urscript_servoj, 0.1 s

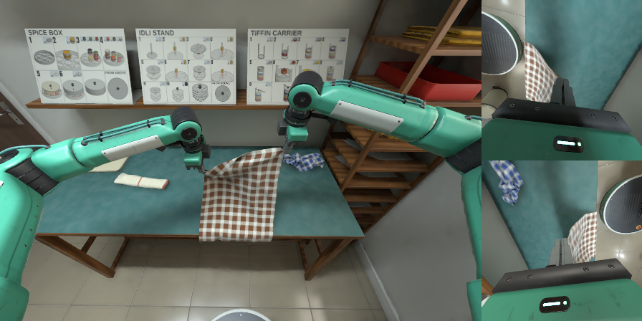R joints 95 39 -83 106 87 -95 -23, 588 -153 1140, 17 0 -98, -98 0 -17, 2. L joints 82 38 -79 109 76 -93 -21, 579 143 1057, 18 -1 -98, 98 0 18, 2. Torso joints 698. Base. Head 0 42. Camera 139 0 1495, 74 0 -67, 0 -100 0
servoj([1.6587, 0.6791, -1.4469, 1.8574, 1.5213, -1.6534, -0.3971]) # right
rq_move(251) # right
servoj([1.4344, 0.6715, -1.3849, 1.9086, 1.3329, -1.6270, -0.3599]) # left
rq_move(250) # left
set_torso([0.698])
set_base([0.000, 0.000, 0.0000])
set_head([0.0005, 0.7326])

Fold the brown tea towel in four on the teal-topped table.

servoj([1.6105, 0.6743, -1.4780, 1.8323, 1.4144, -1.5810, -0.4194]) # right
rq_move(254) # right
servoj([1.4020, 0.6636, -1.4305, 1.8664, 1.2336, -1.5433, -0.3826]) # left
rq_move(255) # left
set_base([0.000, 0.000, 0.0003])
